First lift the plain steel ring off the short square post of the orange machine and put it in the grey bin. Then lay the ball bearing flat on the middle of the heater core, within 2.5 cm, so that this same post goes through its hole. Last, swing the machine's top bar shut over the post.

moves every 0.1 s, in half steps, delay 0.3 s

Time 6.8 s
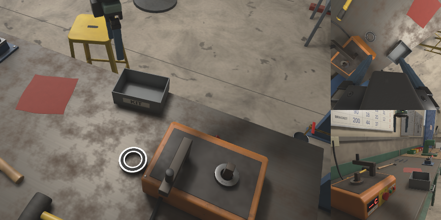C553 R472617388500600500465500594080e518574444

hold
R506504495
R517508488
R534516475
R553526459
R568534450
R573538443
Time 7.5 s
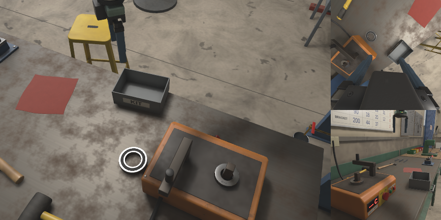C553 R475618386500600500465500594080e518574445

R575540443
R575542445
R575540445
R575540443
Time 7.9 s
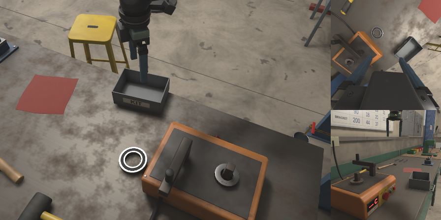C553 R490626375500600500465500594080e518575444

R573542443
R573542445
R573542445
R573544445
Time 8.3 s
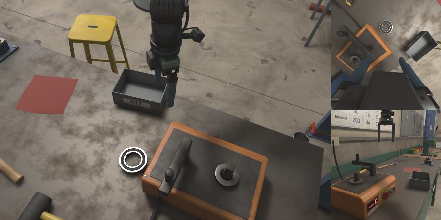C553 R507635362500600500465500594080e518577437

R573544445
R571546445
R571546445
R570548447
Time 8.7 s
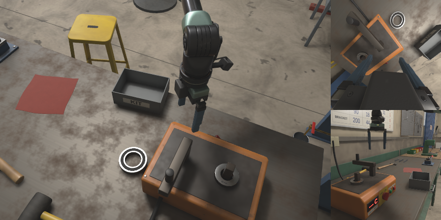C553 R525646348500600500465500594080e523583423

R570550447
R568552450
R558548455
R547544464
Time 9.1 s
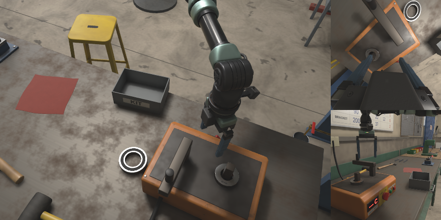C553 R539656338500600500465500594080e528587414

R532532475
R519520486
R507510493
R504506498
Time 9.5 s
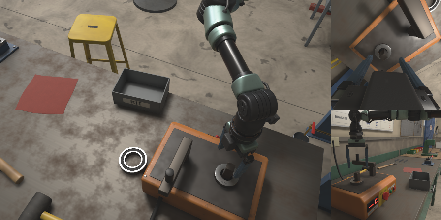C553 R551666329500600501465499594080e537594403

hold
hold
R500502500
R500514500
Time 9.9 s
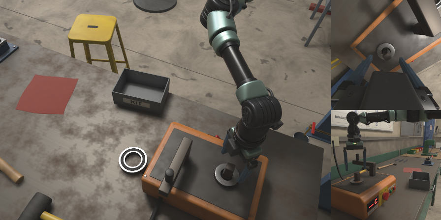C553 R553668327500600500465500594080e539596401

R500528500
R500546500
R500558500
R500556500
R500544500
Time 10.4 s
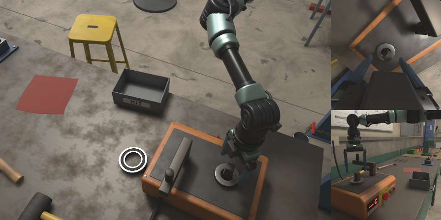C553 R553673327500600500465500594080e539599400

R500530500
R500520500
R500510500
hold
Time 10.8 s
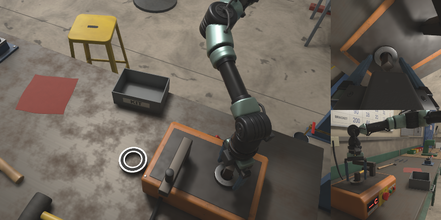C553 R553684327500600500465500594080e540605400

hold
R498500500500500500460
R498500500500500500460
R500500500500500500460
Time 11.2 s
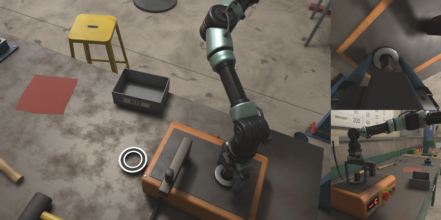C553 R553686327500600500465500594080e540606400

R500500500500500500490
R500498500500500500490
R502488502500500500490
R502474504
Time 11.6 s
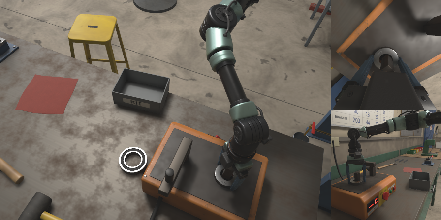C553 R553686327500600500465500594070e540606400

R502454504e494468505
R502438502e496462504
R500432502e498462502
R500434500
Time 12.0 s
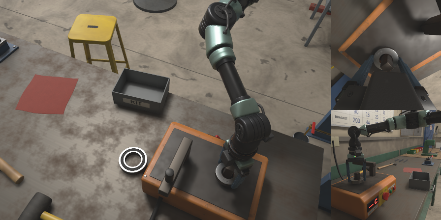C553 R553683328500600500465500594070e539604400

R500452500
R500472502
R500484500
hold
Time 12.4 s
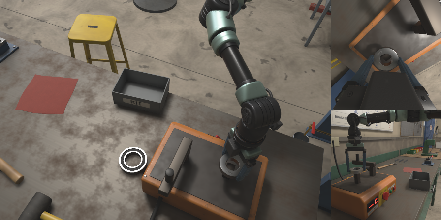C553 R553669328500600500465500594070e539596401

R500496500
R500496500
hold
hold
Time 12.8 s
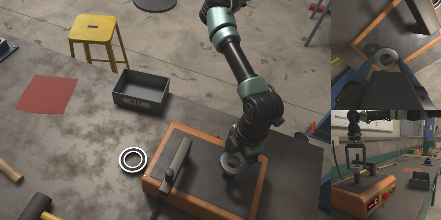C553 R553666328500600500465500594070e539594402

R493490511
R484480526500498500500
R468470547500494500500
R454464566500492500500
R445470579500490500500
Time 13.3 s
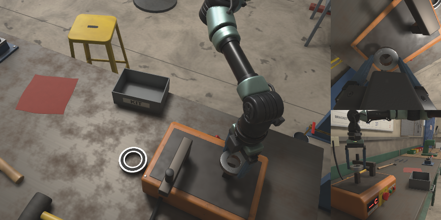C553 R553665329500600500465500594070e538593402

R442478586500488500500
R440488588502486500500
R440494588502486500500
R438500588502486500500
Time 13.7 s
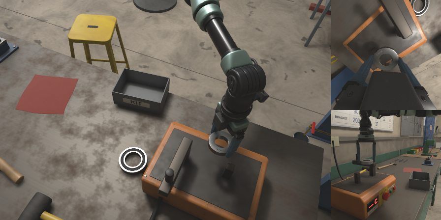C553 R543659342500600499460501591070e527587416

R438504588502486500500
R440510588500486500500
R442514588500486500500
R442516588502484500500e490500585
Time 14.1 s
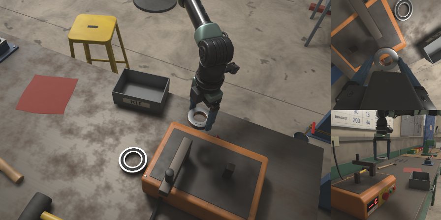C553 R530658362500600500450500587070e517585436

R440520586502484500500e495502583
R441524584500486500500
R443528583500486500500
R443530583502486500500
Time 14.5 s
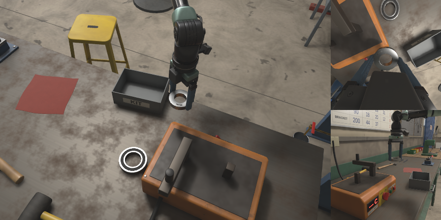C553 R515662384500600500439500579070e512585461

R443534583502486500500
R443540581500488500500
R445544579500490500500
R447548575500490502500
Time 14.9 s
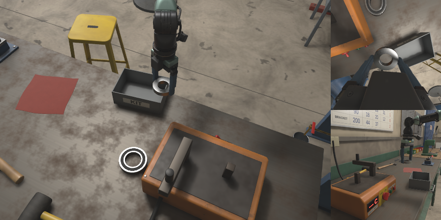C553 R504668400500600500432500573070e513588474

R452552571500492502500
R459550560500496500500
R468544545
R482530528
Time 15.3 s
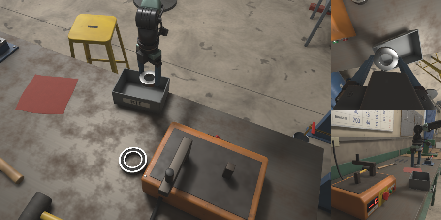C553 R491678418500600500425500567070e515594487

R491516515
R497506506
R498502502
hold
